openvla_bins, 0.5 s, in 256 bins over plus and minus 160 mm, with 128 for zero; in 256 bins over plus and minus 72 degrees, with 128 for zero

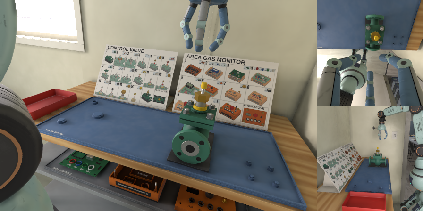R 104 -151 438, -7 91 41, 67 35 -66, 50, tips 0 -33 147, 28 17 147, -29 17 146. Base. Camera 1238, 6 -91 -41

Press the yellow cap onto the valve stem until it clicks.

done
